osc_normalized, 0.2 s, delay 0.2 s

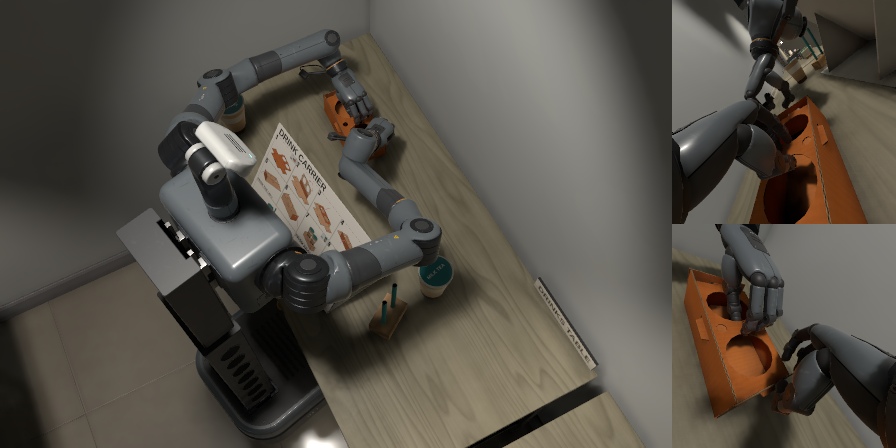R 568 110 73, 11 4 -99, 93 34 12, 16, tips 16 24 107, 26 69 109, 6 44 75, -13 40 67. L 581 220 64, -2 -38 -93, 7 92 -38, 16, tips 17 -29 124, 25 -64 125, 6 -58 121, -14 -63 121. Base. Camera -148 -685 1792, 24 35 -90, 77 -64 -4

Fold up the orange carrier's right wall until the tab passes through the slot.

[0.002, 0.005, -0.002, 0.000, 0.000, 0.000, 0.56, 0.007, -0.003, -0.002, 0.000, 0.000, 0.000, 0.000, 0.000, 0.000, 0.000, 0.000, 0.000, 0.000, 0.000, 0.000, 0.000, 0.000, 0.000, 0.99, 0.000, 0.000, 0.000, 0.000, 0.000, 0.000, 0.000, 0.000, 0.000, 0.000, 0.000, 0.000, 0.000, 0.000, 0.000]
